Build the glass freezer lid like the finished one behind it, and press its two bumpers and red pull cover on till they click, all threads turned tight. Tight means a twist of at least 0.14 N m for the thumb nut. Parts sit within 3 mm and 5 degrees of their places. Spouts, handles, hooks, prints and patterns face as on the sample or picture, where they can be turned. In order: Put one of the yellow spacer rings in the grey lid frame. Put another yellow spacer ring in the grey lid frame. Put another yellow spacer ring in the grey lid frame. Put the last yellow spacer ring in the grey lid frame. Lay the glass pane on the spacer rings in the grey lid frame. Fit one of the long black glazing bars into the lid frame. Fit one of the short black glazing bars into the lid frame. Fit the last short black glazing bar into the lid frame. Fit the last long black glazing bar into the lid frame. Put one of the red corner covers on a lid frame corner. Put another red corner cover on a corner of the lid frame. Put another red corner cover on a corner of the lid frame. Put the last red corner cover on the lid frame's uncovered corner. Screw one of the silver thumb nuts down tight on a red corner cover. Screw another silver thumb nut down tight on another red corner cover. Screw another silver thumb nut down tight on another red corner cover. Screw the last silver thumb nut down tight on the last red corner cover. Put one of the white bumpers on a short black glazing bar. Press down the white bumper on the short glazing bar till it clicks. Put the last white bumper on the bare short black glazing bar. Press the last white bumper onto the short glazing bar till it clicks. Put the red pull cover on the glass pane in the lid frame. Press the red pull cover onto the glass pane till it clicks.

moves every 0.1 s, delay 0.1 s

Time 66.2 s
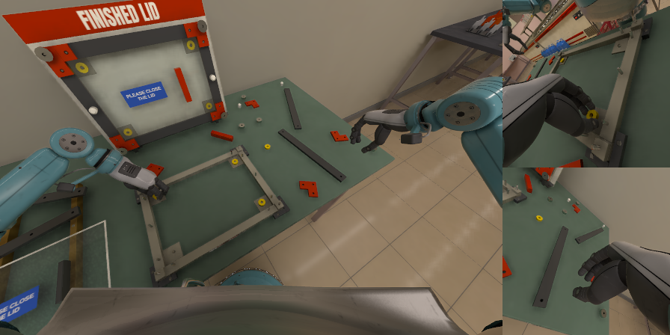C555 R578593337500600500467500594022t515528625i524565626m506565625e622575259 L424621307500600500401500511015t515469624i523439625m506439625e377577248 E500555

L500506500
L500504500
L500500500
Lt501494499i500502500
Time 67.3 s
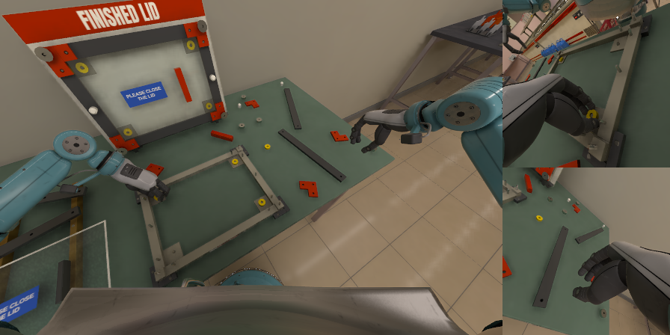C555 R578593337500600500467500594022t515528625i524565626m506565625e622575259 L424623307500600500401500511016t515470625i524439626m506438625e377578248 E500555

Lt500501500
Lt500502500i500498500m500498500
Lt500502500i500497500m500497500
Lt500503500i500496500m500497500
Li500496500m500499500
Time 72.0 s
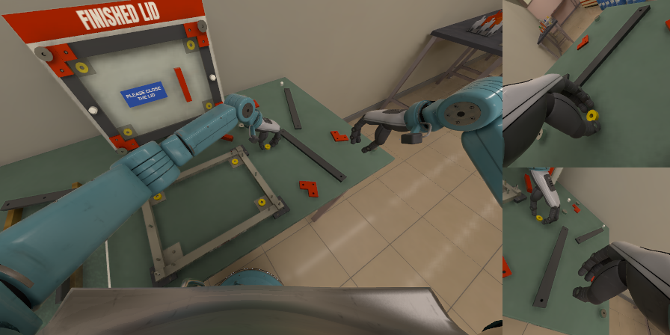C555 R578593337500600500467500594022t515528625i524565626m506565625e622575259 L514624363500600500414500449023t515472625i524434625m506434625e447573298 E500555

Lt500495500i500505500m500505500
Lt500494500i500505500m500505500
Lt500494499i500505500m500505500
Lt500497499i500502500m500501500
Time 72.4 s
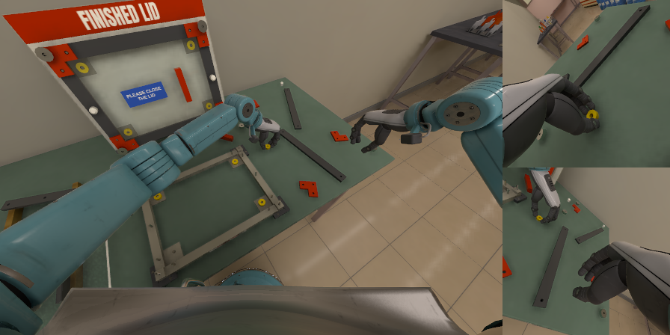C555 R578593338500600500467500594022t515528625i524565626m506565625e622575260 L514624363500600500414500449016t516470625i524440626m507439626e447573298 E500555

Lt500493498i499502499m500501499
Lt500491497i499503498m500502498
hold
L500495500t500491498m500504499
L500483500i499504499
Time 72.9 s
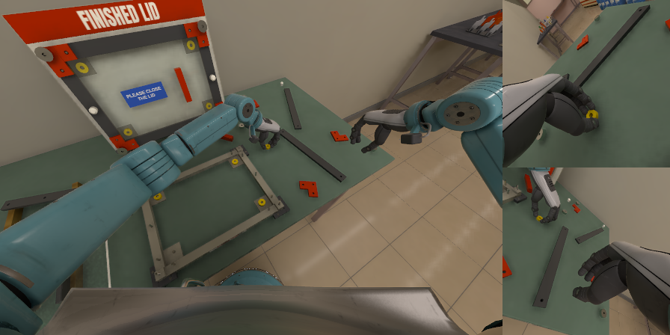C555 R578593337500600500467500594022t515528625i524565626m506565625e622575259 L514624363500600500414500449015t515469624i524440625m507438625e447573298 E500555

L500470500
L500464500
L500466500
L500473500
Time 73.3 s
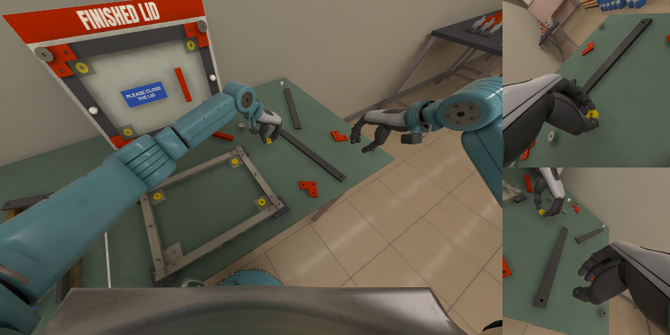C555 R578593337500600500467500594022t515528625i524565626m506565625e622575259 L514612363500600500414500449014t515468625i524440625m507438626e444568300 E500555

L500482500
hold
hold
hold
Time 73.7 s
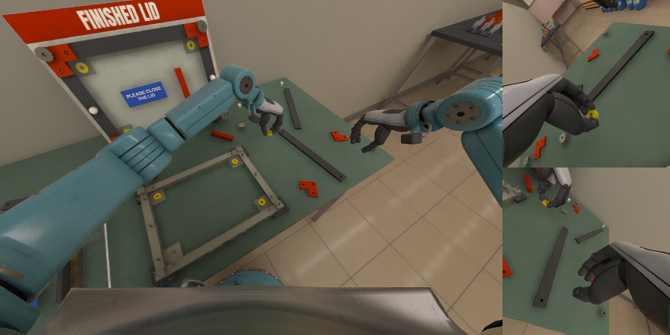C555 R578593337500600500467500594022t515528625i524565626m506565625e622575259 L514606363500600500414500449014t515468625i524440625m507438626e444566301 E500555

hold
Lt502492498 B496501505
B486504518
B471508535
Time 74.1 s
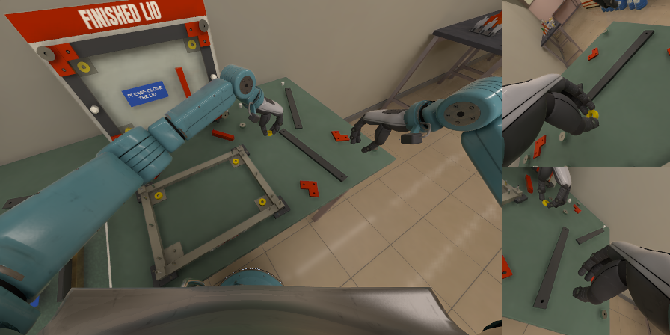C555 R578594337500600500467500594022t515528625i524565626m506565625e622575259 L513606363500600499414500449014t516468625i524440625m507438625e444566301 E500555

B459512550
B452513558
B451513559
B457511552
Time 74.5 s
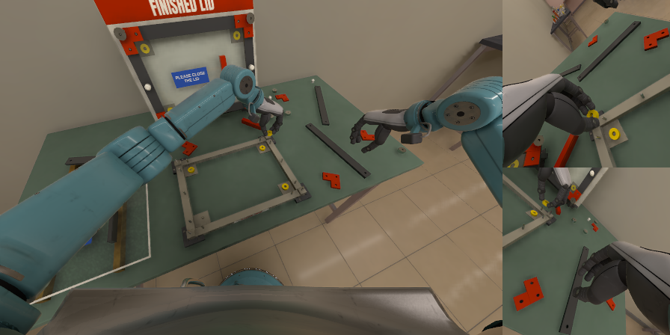C555 R578593337500600500467500594022t515528625i524565626m506565625e622575260 L514606363500600499414500449014t516468625i524440625m507439625e444566301 E500555

B468509539
L501501501500500500500 B483505522
B492503511
B488507517
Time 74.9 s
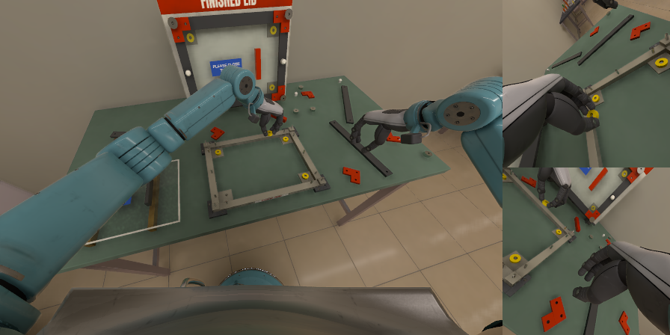C555 R578593337500600500467500594022t515528625i524565626m506565625e622575259 L514606363501600500414500449014t516468625i524440625m507439625e444567301 E500555

B475515534
B462522550
Lt500492498m499504498 B454526559
B454526559
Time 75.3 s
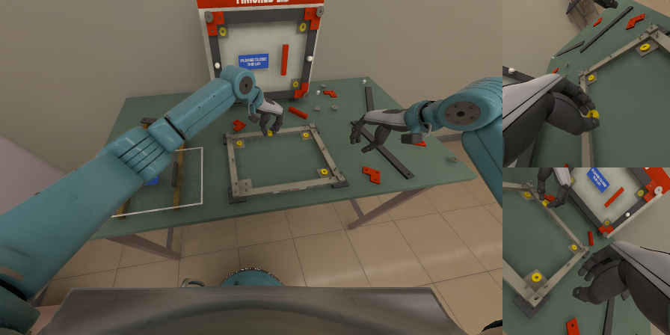C555 R578593337500600500467500594022t515528625i524565626m506565625e622575259 L514606363500600500414500449014t516468625i524440625m506439625e444567301 E500555

L501500500 B460523551
B471517538
B485509520
hold
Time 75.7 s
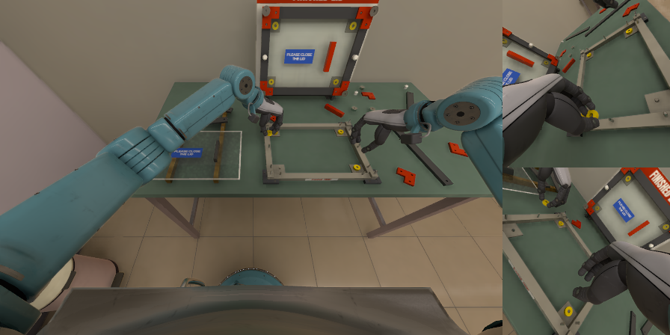C555 R578593338501600500467500594022t515528625i524565626m506565625e622575260 L514605364501600500414501449014t516468625i524440625m506439625e444567302 E500555

hold
hold
hold
hold
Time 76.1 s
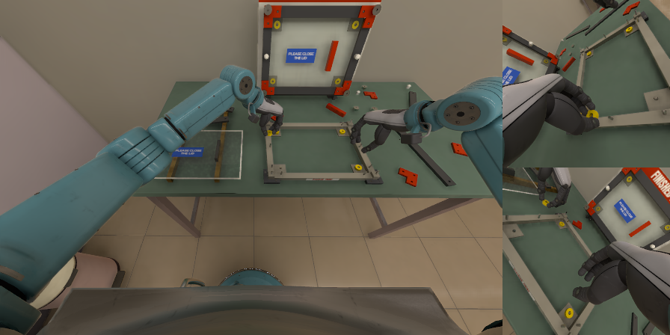C555 R578593338500600500467500594022t515528625i524565626m506565625e622575260 L514606363500600500414500449014t516468625i524440625m506439625e444567301 E500555

hold
hold
Lt499492498i500504499
hold
hold
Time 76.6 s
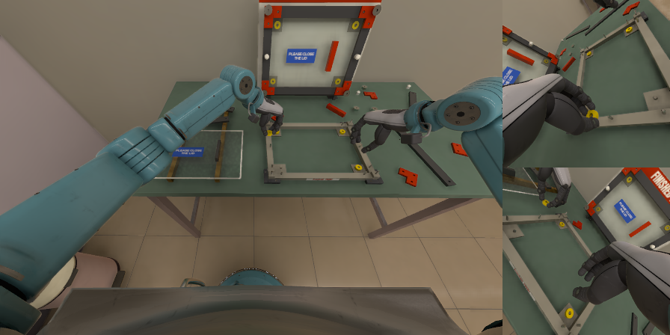C555 R578593337500600500467500594022t515528625i524565626m506565625e622575259 L514606363500600500414500449014t515468625i524440625m506439625e444567301 E500555

L505500489500498500500
L510499477500496500500
L514500466500493500500
L517501460500490500500
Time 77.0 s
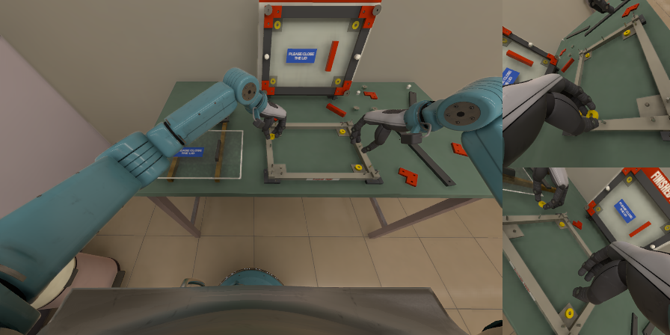C555 R578593337500600500467500594022t515528625i524565626m506565625e622575259 L517605355500600500417500444014t515468625i524440625m506439625e441571299 E500555

L517507458499489500500
L516514461499489500500
L512523472499490500500
L507527485499492500500
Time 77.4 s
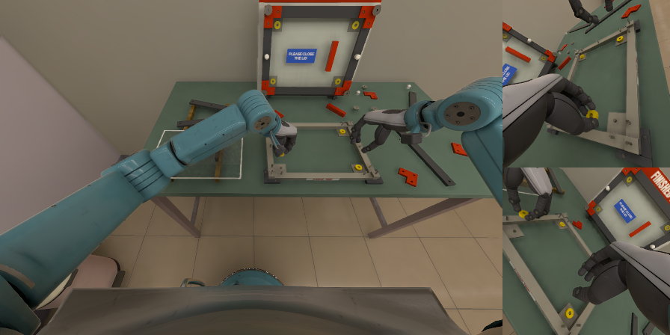C555 R578593337500600500467500594022t515528625i524565626m506565625e622575259 L524611340500600499427500432014t515468625i524440625m506439625e441579295 E500555

L503526494500495500500
L501520498500498500500
L500511500
L500504500
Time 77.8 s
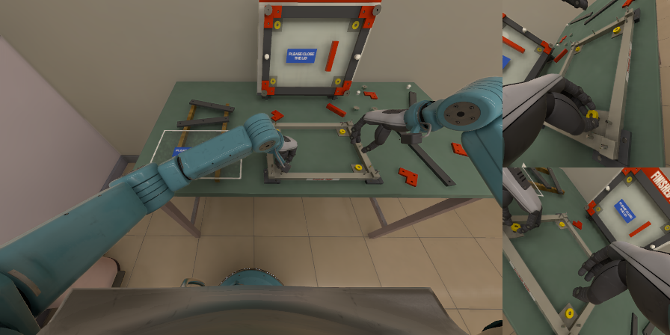C555 R578593337500600500467500594022t515528625i524565626m506565625e622575259 L525619338500600499430499428014t515468625i524440625m506439625e442583292 E500555

L500501500
Lt502492498
hold
L500501500500500501500
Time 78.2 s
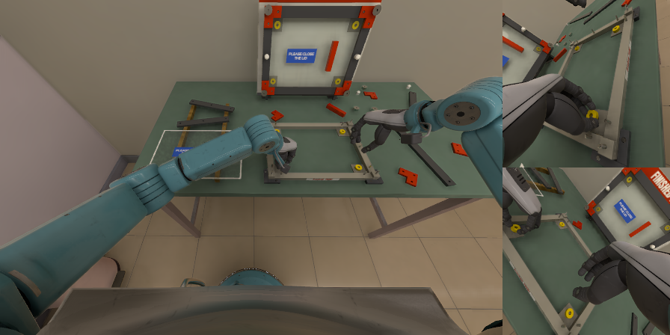C555 R578593337500600500467500594022t515528625i524565626m506565625e622575259 L525620338500600499430499429014t515468625i524440625m506439625e442583292 E500555

L500502499500500503500
L500504498500500504500
L500505499
L500506500
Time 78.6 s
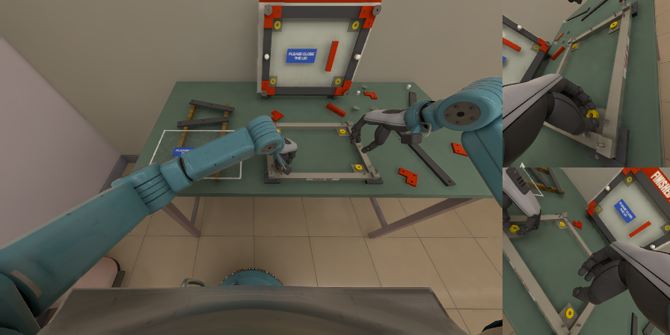C555 R578593337500600500467500594022t515528625i524565626m506565625e622575259 L525621338496600499430496429014t516468625i524440625m506439625e443583292 E500555

L500506500
L500506500
L500505500
hold
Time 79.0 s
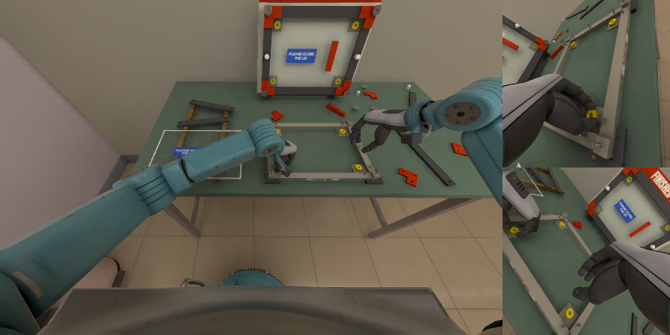C555 R578593337500600500467500594022t515528625i524565626m506565625e622575259 L525623338496600499430497429014t516468625i524440625m506439625e443583292 E500555

L500500500
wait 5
Lt500496499i499502499m500501499
Lt500499500i500500501m500501500
Lt500501500i500499500m500499500
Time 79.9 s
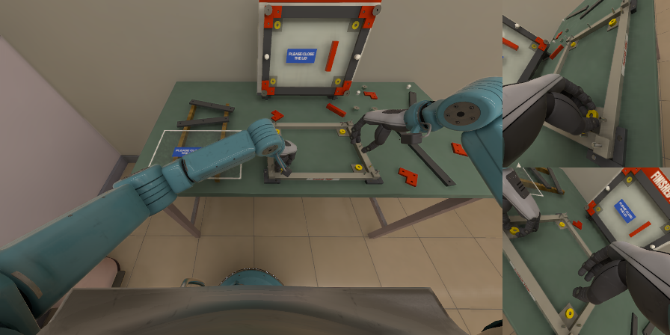C555 R578593337500600500467500594022t515528625i524565626m506565625e622575259 L525623338496600499430496429014t516469625i524440625m506439625e443583292 E500555

Lt500502500i500498500m500498500
Lt500502500i500497500m500498500
Lt500503500i500497500m500497500
Li500496500
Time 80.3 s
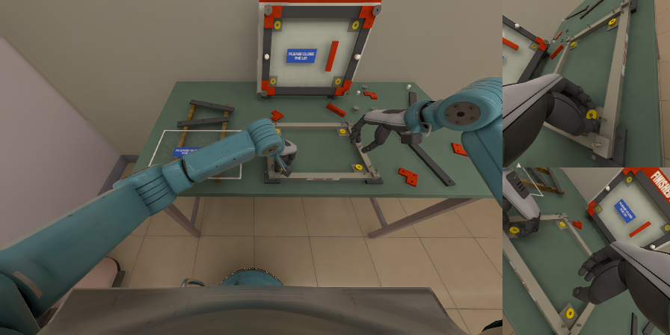C555 R578593337500600500467500594022t515528625i524565626m506565625e622575259 L525623338496600499430496429019t515471625i524438625m506437625e443583292 E500555

Lm500499500
Lm500501500
Li501498500m500501500
R493501501t500496500i500505500m500505500 L500493500
